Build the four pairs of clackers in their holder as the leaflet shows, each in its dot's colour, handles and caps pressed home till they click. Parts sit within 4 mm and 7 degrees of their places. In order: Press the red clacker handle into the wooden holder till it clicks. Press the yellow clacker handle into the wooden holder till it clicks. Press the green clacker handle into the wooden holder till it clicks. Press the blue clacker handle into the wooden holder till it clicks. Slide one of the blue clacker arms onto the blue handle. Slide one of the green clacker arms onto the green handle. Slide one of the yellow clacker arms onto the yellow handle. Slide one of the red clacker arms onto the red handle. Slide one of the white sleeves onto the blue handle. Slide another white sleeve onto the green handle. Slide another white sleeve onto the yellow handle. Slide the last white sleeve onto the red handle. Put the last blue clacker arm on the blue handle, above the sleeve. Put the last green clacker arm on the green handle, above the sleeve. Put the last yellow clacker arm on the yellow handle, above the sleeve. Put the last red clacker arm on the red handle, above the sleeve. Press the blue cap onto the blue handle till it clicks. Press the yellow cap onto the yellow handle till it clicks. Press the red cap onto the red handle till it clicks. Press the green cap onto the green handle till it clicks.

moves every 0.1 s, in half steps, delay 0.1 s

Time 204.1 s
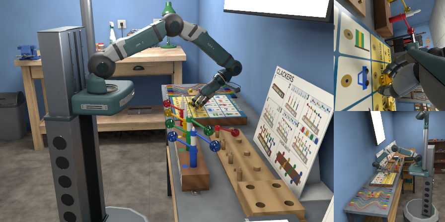C519 R535622622454585527431485429029t515523625i524566626m506567625e505529612

hold
Ri497484495m499487495
hold
hold
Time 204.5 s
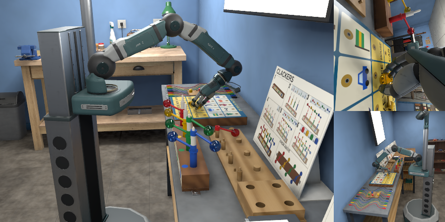C519 R535622622454585527431485429026t515525624i525566626m506567625e505529612

hold
hold
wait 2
R500494498
R500482498
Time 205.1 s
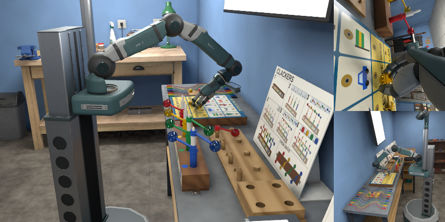C519 R535622622454585527431485429026t515525624i524566626m506566625e505529612

R500468500
R500456500
R499454496502500500500
R500460490508498500500
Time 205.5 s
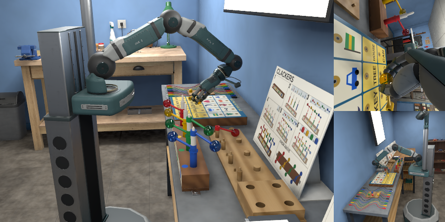C519 R535615622455585527431486429026t515525624i524566626m506566625e504526611

R500466475521492501500
R498474457536486504500
R497478435550482503500
R500480420559478498500
